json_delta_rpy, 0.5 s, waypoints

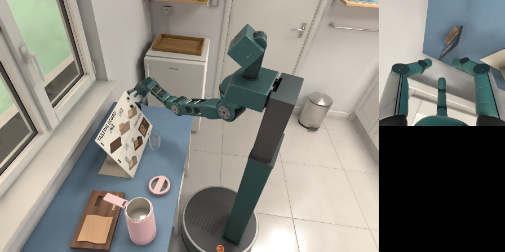R 788 -161 115, 59 18 -79, -28 96 0, 48, tips 0 -32 153, 28 16 152, -28 16 152. Base. Camera -127 847 1074, 32 -67 -67, -88 -47 4

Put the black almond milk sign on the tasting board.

{"arm": {"position": {"x": -1.5, "y": -1.8, "z": -27.3}, "rotation": {"roll": -0.5, "pitch": 0.3, "yaw": -0.5}, "grip": 0.26, "thumb": {"thumb_x": 0.0, "thumb_y": 5.0, "thumb_z": 0.0}, "index": {"index_x": -4.0, "index_y": -2.0, "index_z": 0.0}, "middle": {"middle_x": 4.0, "middle_y": -2.0, "middle_z": 0.0}}}
